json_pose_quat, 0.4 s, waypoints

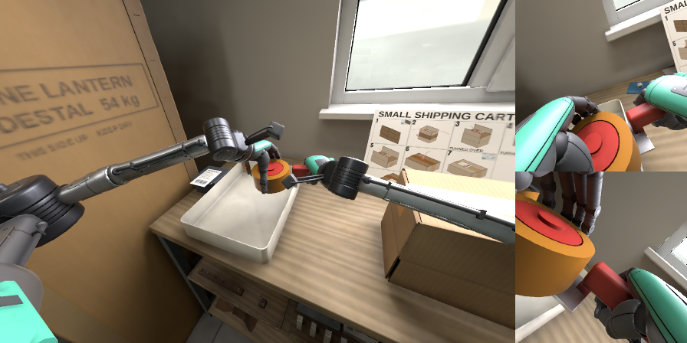R 639 118 119, 38 18 -91, 81 41 42, 0, tips 24 62 108, 21 72 126, 4 33 81, -9 28 75, -21 25 80. L 581 210 176, 25 -25 -93, -96 -20 -20, 96, tips -1 24 115, 22 -100 122, 4 -101 123, -13 -98 121, -31 -87 109. Base. Head 27 20. Camera 190 42 443, 74 42 -52, 44 -89 -10
{"right": {"position": [0.639, 0.118, 0.119], "rotation": [0.115, 0.513, 0.831, 0.181], "gripper": 0.000, "thumb": [0.024, 0.062, 0.108], "index": [0.021, 0.072, 0.126], "middle": [0.004, 0.033, 0.081], "ring": [-0.009, 0.028, 0.075], "little": [-0.021, 0.025, 0.080]}, "left": {"position": [0.581, 0.210, 0.176], "rotation": [0.015, 0.755, -0.631, 0.180], "gripper": 0.096, "thumb": [-0.001, 0.024, 0.115], "index": [0.022, -0.100, 0.122], "middle": [0.004, -0.101, 0.123], "ring": [-0.013, -0.098, 0.121], "little": [-0.031, -0.087, 0.109]}, "base": [0.000, 0.000, 0.000], "head": [0.465, 0.342]}

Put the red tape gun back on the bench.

{"right": {"position": [0.638, 0.119, 0.119], "rotation": [0.112, 0.515, 0.830, 0.183], "gripper": 0.055, "thumb": [0.014, 0.006, 0.124], "index": [0.021, 0.085, 0.126], "middle": [0.004, 0.072, 0.122], "ring": [-0.013, 0.076, 0.120], "little": [-0.026, 0.082, 0.110]}, "left": {"position": [0.580, 0.209, 0.177], "rotation": [0.017, 0.754, -0.632, 0.180], "gripper": 0.095, "thumb": [-0.006, 0.008, 0.121], "index": [0.021, -0.090, 0.123], "middle": [0.004, -0.092, 0.123], "ring": [-0.012, -0.089, 0.122], "little": [-0.028, -0.078, 0.110]}, "head": [0.464, 0.342]}
